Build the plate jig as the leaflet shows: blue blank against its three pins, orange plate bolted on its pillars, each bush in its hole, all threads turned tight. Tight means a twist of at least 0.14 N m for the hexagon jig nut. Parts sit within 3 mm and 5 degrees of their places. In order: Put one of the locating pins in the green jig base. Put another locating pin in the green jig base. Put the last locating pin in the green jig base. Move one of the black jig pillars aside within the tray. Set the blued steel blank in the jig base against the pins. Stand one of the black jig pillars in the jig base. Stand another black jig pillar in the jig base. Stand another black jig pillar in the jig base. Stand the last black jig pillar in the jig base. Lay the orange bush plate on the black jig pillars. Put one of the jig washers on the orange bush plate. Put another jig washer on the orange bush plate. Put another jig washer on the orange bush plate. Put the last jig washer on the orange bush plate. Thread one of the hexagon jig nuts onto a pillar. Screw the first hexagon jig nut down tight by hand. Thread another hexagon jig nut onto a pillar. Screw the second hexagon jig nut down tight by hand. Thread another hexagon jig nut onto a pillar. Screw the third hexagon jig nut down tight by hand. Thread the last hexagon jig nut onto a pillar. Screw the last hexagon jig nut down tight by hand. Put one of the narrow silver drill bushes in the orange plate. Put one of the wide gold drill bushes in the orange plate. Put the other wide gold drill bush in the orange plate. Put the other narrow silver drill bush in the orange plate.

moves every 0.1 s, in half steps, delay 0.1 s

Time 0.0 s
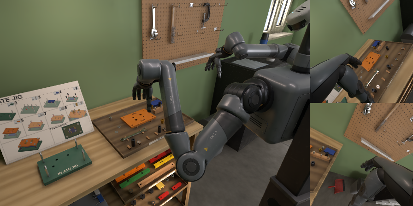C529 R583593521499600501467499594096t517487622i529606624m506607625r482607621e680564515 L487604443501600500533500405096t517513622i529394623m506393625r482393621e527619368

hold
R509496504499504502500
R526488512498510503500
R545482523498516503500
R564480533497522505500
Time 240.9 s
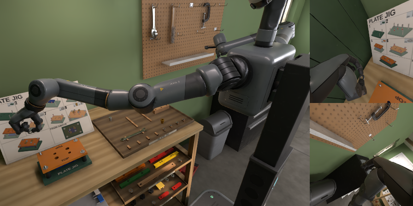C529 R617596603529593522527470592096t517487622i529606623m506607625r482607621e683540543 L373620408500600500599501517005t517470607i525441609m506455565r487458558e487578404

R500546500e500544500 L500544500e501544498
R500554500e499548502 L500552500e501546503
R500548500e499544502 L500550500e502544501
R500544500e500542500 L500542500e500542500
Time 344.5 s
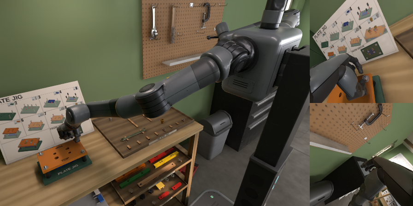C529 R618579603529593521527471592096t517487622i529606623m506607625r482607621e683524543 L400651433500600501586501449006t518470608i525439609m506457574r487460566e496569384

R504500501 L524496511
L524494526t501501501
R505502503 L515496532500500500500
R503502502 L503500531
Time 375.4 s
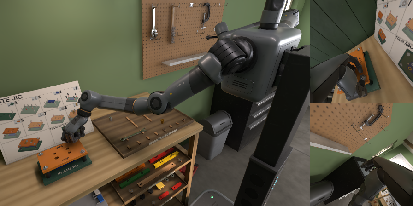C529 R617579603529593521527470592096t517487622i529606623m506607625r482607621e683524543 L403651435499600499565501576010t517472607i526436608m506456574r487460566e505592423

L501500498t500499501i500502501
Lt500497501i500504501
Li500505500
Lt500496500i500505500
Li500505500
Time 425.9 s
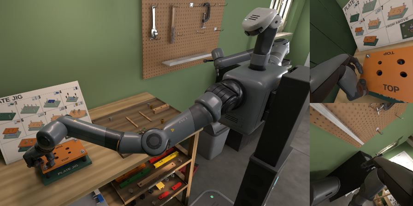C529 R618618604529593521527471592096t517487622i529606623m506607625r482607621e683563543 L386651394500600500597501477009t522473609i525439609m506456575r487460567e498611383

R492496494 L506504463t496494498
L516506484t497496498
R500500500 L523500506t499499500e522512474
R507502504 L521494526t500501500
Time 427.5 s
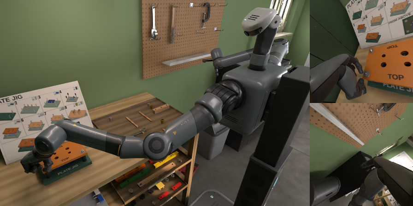C529 R616618603529593522527470592096t517487622i529606623m506607625r482607621e682563544 L388652387499600500597501477004t516468607i525439609m506456575r487460567e500611379

R508504506 L509496540
R511504505 L498500549
R509504504 L489500553t501500500i500503498
R511506509500502500500 L482500548501506498500
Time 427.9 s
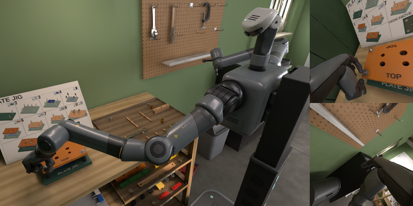C529 R616617602529593522526470592096t517487622i529606623m506607625r482607621e682562544 L388652390499600501598501479007t517469608i525436610m506456575r487460567e502613377

L480496516i500502499
R497500501500500500500 L485498476500500500500
R488494492500498500500 L493502450502498501500i500500501
R486494493 L506502448502498501500
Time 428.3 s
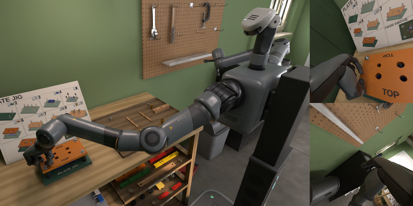C529 R619618604529593521528470591096t517487622i529606623m506607625r482607621e684562543 L384652396500600500597500476005t520469607i525439608m506456575r487460567e496610385

R491498499500498500500 L516502455497498501500t496501500i500499500
R494498498 L523502465t490503501
R497494491 L527502474t488504502
L518504505
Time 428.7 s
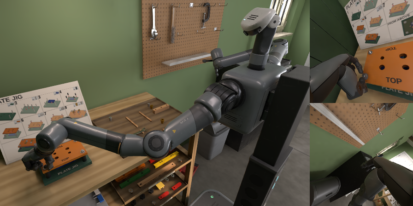C529 R616618604529593521527471592096t517487622i529606623m506607625r482607621e683563544 L388652389499600499597501478005t518468607i525437609m506456575r487460567e500611380

R506500499 L507502533t500501500i500503499
R512506508500502500500 L494498549t502500500
R513506509 L488500554501504498500
R512504508497502501500 L479500549
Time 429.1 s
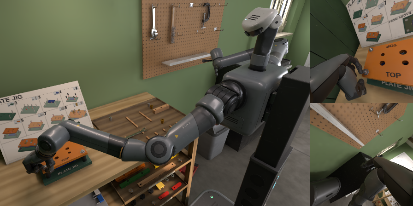C529 R615617602529593523526470592096t517487622i529606623m506607625r482607621e681563544 L389652388499600499598501480004t517469608i525441608m506456575r487460567e502613377

R511506509497502501500 L476500544
R508508513 L480498530502504501500i500493504
L491498503
R496502502 L499500480t504494497i500499500
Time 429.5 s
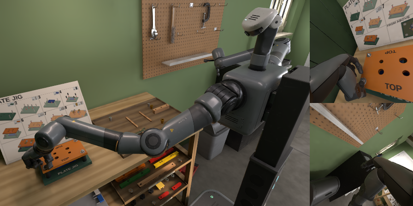C529 R620618603529593521528471591096t517487622i529606623m506607625r482607621e683561542 L385651394500600500597500476010t514474610i525438609m506456575r487460567e497610383

R483496493 L503506466
R482496495501498498500 L504504469500498500500t503493496
R487500501 L505502482
L504496493t500499500
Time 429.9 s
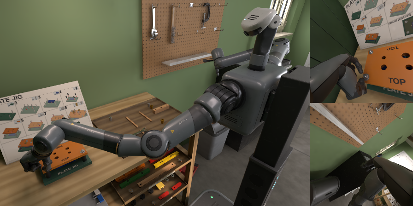C529 R618618602530593521528470591096t517487622i529606623m506607625r482607621e683562543 L386652389500600500597500476004t518468606i525438609m506456575r487460567e498610381

R499502504 L504496498t499501501
Lt499502501
R499498497
L500502500
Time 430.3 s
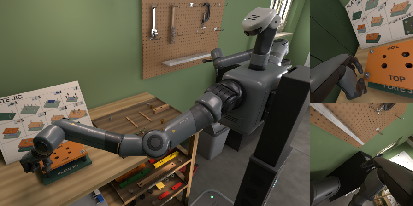C529 R617618603529593521527470592096t517487622i529606623m506607625r482607621e682563544 L386652388499600500597501477005t518468607i525438609m506456575r487460567e499610380

L501500503
L504498505
R504500501 L511498509
L517500514
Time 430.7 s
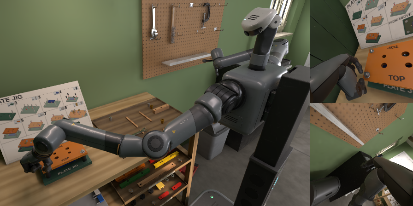C529 R617618603529593521527470592096t517487622i529606623m506607625r482607621e682563544 L387652389499600500597501477005t518469607i525438609m506456575r487460567e499610380

L516500520
L513502528i500503499
L501502527i500504499
L488502521i500504499
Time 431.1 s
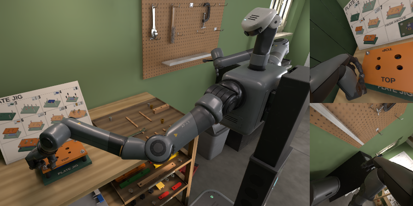C529 R617618603530593521527470592096t517487622i529606623m506607625r482607621e683563544 L389652393499600500597501477006t518469607i525437609m506456575r487460567e502613378

L478498507i500501500
L477500492
L483498479
L489500469
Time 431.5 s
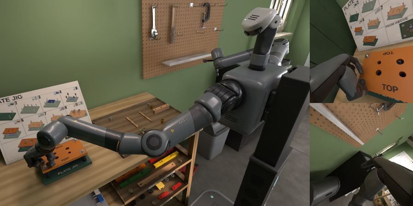C529 R618618603529593521527470592096t517487622i529606623m506607625r482607621e683563543 L386652395500600500597500477008t520472608i525439609m506456575r487460567e498611383

L497502464t496495499
R493498496 L504502465
R493498496 L517504485500500500500t498497499
L523498506t499500500e523512472
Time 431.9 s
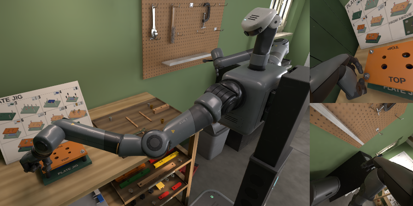C529 R617618603530593521527470592096t517487622i529606623m506607625r482607621e683563544 L386652388500600500597500477004t517468608i525439609m506456575r487460567e498610381

R507502504 L521496526t500501500e517510482
L510496536
R506502502 L499500540
L490500529i499505498
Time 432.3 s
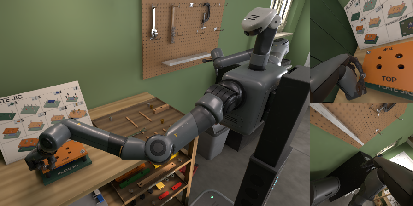C529 R617618603530593522527470592096t517487622i529606623m506607625r482607621e682563544 L389652393499600500597501477006t517469608i525437610m506456575r487460567e502612377

L479498510i500502499
R497498498 L476500489i500500499
L483500474i500499500
R496498499 L491502467t498497499
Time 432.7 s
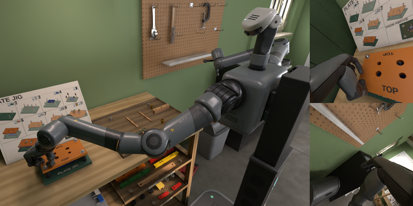C529 R618618603529593521527471592096t517487622i529606623m506607625r482607621e683563543 L386651395500600500597501477008t520472609i525439608m506456575r487460567e498610382

R494498498 L501504460t496495499
R492496494 L508504460t493494498
L515504474t494493497
L521502502t499499499
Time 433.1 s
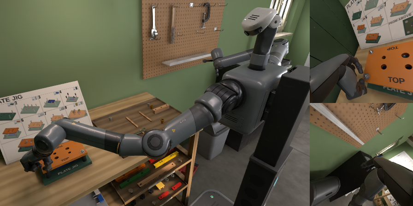C529 R617618603529593521527470592096t517487622i529606623m506607625r482607621e682563544 L387652388499600500597501477004t517468608i525439608m506456575r487460567e499610380

R505502503 L520496528t501501500
R508504506 L511496538
R507502504 L499500548
R508504506 L489502553i500503499
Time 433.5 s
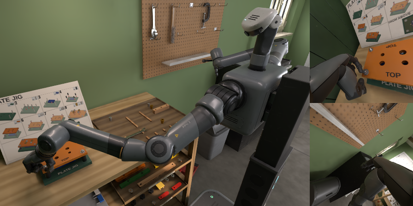C529 R616617602529593522526470592096t517487622i529606623m506607625r482607621e682563544 L389652388499600499598501479006t517468607i525436609m506456575r487460567e502612376

R511506509499502502500 L482500548501506498500i500503499
R511508512 L481496518497504501500i500503499
R501502503500500500500 L484494480i500501500
R488494492501498498500 L492502451502498501500i500499500
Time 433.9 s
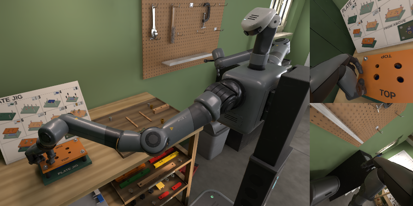C529 R620619604529593520529471591096t517487622i529606623m506607625r482607621e684562542 L385651398499600499597500475005t517469607i525440608m506456575r487460567e497610383

R484492492 L504504447
R488498499500498500500 L517506463
L523504491
R503502502 L524498511
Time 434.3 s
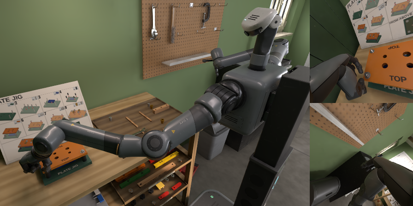C529 R616618603529593522527470592096t517487622i529606623m506607625r482607621e682563544 L387652388499600500597501477005t517468607i525438608m506456575r487460567e499610380

R507500500 L518498524
R506500499 L509502533
L499502533i500506498
R503502502 L488500526
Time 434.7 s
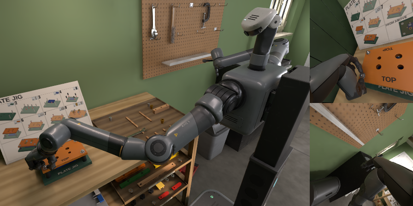C529 R617618603529593522527470592096t517487622i529606623m506607625r482607621e682563544 L389652393499600500597501477006t517468607i525436609m506456575r487460567e502612377

L479498510i500502500
L477500492
L483500479i500499500
L489502469i500499500
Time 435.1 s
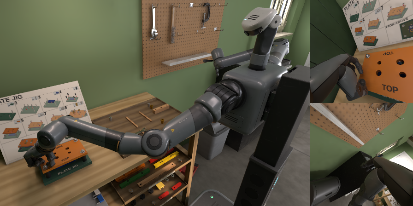C529 R618618603529593521527471592096t517487622i529606623m506607625r482607621e683563543 L386652395499600501597501477008t520472609i525439609m506456575r487460567e498611382

L497504464t496495498
R492496494 L504504462t493494498
L505504474
L504500493t500499500
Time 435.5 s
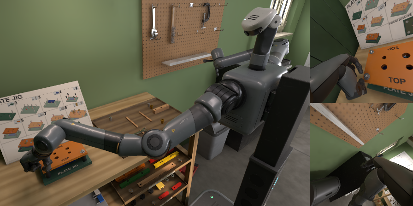C529 R617618603529593522527470592096t517487622i529606623m506607625r482607621e683563543 L386652388499600500597501477004t516468607i525439609m506456575r487460567e498610381

R507502504 L503496507t501501500
L502496508
R503500499500502500500 L499500504
R499498497
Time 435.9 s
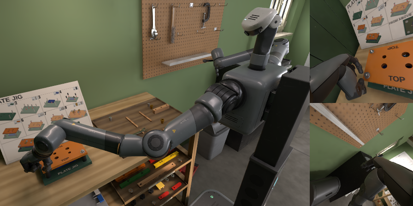C529 R618618603529593521527471592096t517487622i529606623m506607625r482607621e683563543 L386652389499600500597501477005t517468607i525439609m506456575r487460567e499610380

hold
R499500502 L503500499
L514498504
L519498511
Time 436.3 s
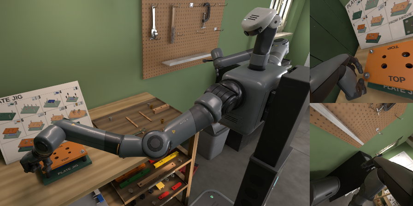C529 R617618603530593521527470591096t517487622i529606623m506607625r482607621e683563544 L387652389499600500597501477005t517469607i525439609m506456575r487460567e499610380

R501500498 L517500518
L509502526
L499502526i500503499
L488500521i499504499
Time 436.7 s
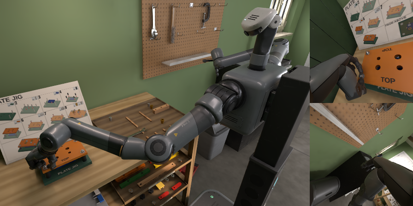C529 R617618603530593521527470591096t517487622i529606623m506607625r482607621e683563544 L389652393499600500597501477006t517469607i525437609m506456575r487460567e502613378

L480498508i500501500
L476498493
L483500479
L489500469t498496499
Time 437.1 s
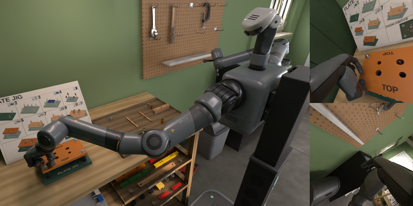C529 R618618603529593521528470591096t517487622i529606623m506607625r482607621e683563544 L386652395500600501597501477009t520473609i525439609m506456575r487460567e498611382

L497502464t496495498
R492496494 L506504463t496493498
R493496496500498500500 L518504483t498496498
L524498507t500499500e522510471
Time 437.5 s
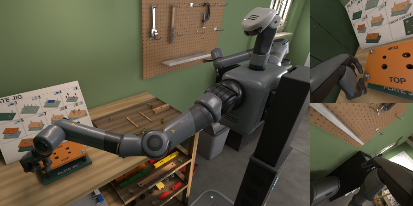C529 R617618603530593521527470592096t517487622i529606623m506607625r482607621e682563544 L386652388499600500597501477004t517468607i525439609m506456575r487460567e499610380

R507502504 L519496525t500501500
L510498536
R505502503500502500500 L500502543
L490502529498502499500i499505498
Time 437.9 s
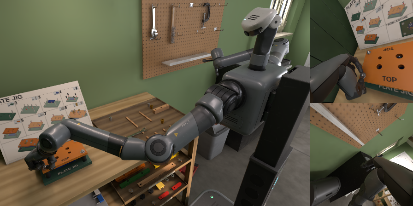C529 R617618603529593522527470592096t517487622i529606623m506607625r482607621e682563544 L389652393499600500597501477006t517468607i525437610m506456575r487460567e502612377

L479498510i500502499
L476500489i500500499
R497498498 L483500474i500499500
L493500467
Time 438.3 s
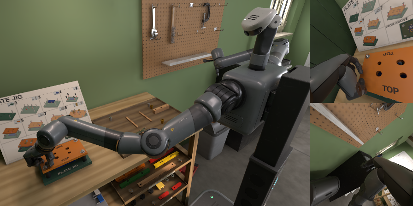C529 R618618603529593521528471591096t517487622i529606623m506607625r482607621e683563543 L385652395500600500597500476006t519470607i525439608m506456575r487460567e498610382

R496500499 L502502461
R493496496500498500500 L512502460t495499500
R494494491 L519502467t492500500
R497494491 L523500477t489502501
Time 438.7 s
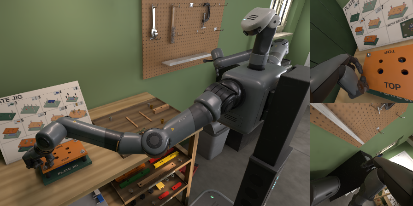C529 R618619604529593521527471592096t517487622i529606623m506607625r482607621e683563543 L386652393499600500597501476002t525465606i525439608m506456575r487460567e498610381

R498496492 L520500492500498500500t488503501
R499498497 L511502519t498502500
R507502504 L500504536t502501500i499506498
R511502505500502500500 L489502538498502499500t503500500i499507498
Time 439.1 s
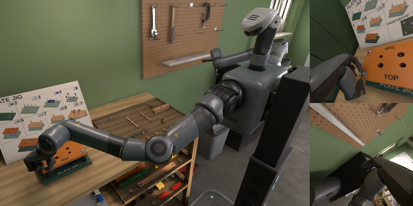C529 R615618603529593522526470592096t517487622i529606623m506607625r482607621e682563544 L389652391499600500598501478007t515469607i526434610m506456575r487460567e502612376

R512502501 L481500521i500505498
L478498497500502500500i500501500
R499498497 L483502479i500499500
L491502470i500498501
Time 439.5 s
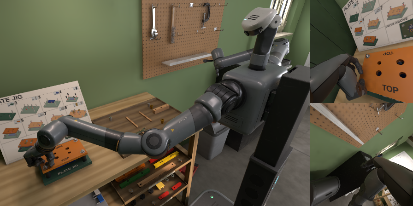C529 R618618603529593521527471592096t517487622i529606623m506607625r482607621e683562543 L385651395499600500597501476006t519471608i525440608m506456575r487460567e498610381

R496498499 L503504478
R492496497 L513504484t496497499
R492496494 L513502484500498500500t495497499
R494496494500498500500 Lt494498500
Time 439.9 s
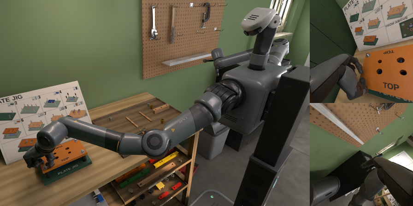C529 R618618604529593521528471591096t517487622i529606623m506607625r482607621e683563543 L387652393499600499597501476005t519469607i525439609m506456575r487460567e499610381

Lt497500500
R503502502500500500500 L500500507t500501501
Lt502501500
R504500501 L498500506500498500500t501504500i500497500
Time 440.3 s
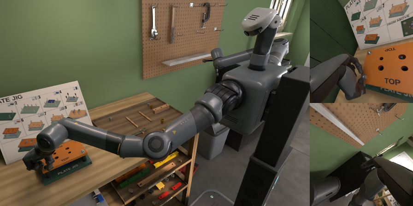C529 R617618603529593521527471592096t517487622i529606623m506607625r482607621e682563544 L387652392499600500597501477004t516468607i525439609m506456575r487460567e500610379

L498498506500486500500t501505500i501495500
L500498507500472500500
L501498506500466500500
R499502502 L502500501500466500500t500501500
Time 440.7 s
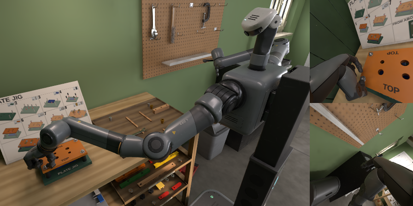C529 R617618603529593521527470592096t517487622i529606623m506607625r482607621e683562543 L387652393499600500600501491011t517473607i526434609m506456575r487460567e500612379

L501500498500466500500
L501500498500466500500
L501500498500466500500
L501500498498466499500
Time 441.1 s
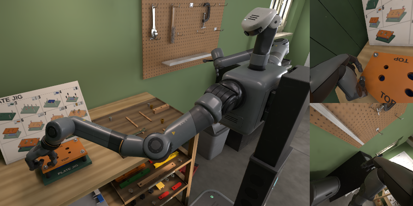C529 R617618603529593521527470592096t517487622i529606623m506607625r482607621e683563543 L387651393499600500599501516012t517473607i526434609m506456575r487460567e500614381

L500500500498466499500
L500500500500466500500
L502502501500466500500
L503502499500466500500
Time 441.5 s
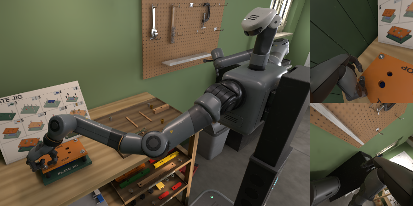C529 R617618603529593521527470592096t517487622i529606623m506607625r482607621e683563543 L387651393499600500591501541012t517473607i526434609m506456575r487460567e499614385

L500500500500466500500
L500500500500466500500
L502500501500466500500
L503502499498466499500
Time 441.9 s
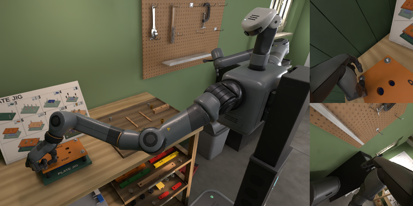C529 R617618603529593521527470592096t517487622i529606623m506607625r482607621e683563543 L387651393499600500578501562012t517473607i526434609m506456575r487460567e496614390

L503500499498466499500
L502500501500468500500
L500500500500474500500
L500500500501480498500
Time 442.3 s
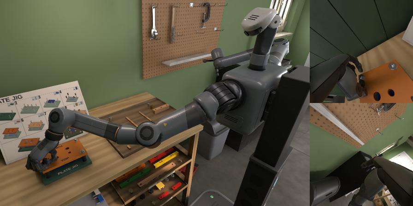C529 R617618603529593521527470592096t517487622i529606623m506607625r482607621e683563543 L388652393499600500561501580012t517473607i526434609m506456575r487460567e493613397

L500500500500488500500
L502502501500494500500
hold
hold
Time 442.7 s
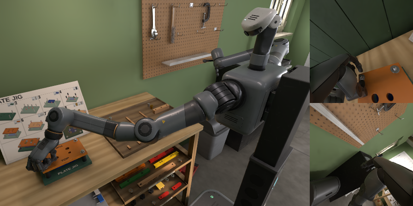C529 R617618603529593521527470592096t517487622i529606623m506607625r482607621e683563543 L388652393500600500554500584012t517473607i526434609m506456575r487460567e492611400

L500498500500500500500
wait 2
L500500500i500501500
L499502497t500499500
L500502493498498499500t501496499i500504499m500500498r500500498
L502502494t500499500i500501500m500500499r500501500
L501500498499498502500t500497499i500503499m500500499r500500499
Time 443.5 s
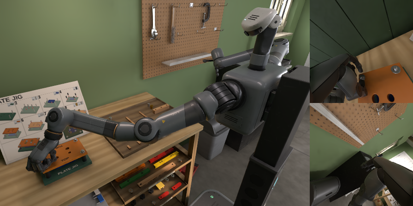C529 R617618603529593521527470592096t517487622i529606623m506607625r482607621e683563543 L388652392500600499553501585010t518472607i526435609m506456575r487460566e491611401

L501502498t499501501i500499501m500500501r500500501
hold
L500500500498500499500
Lt500498500i500503500
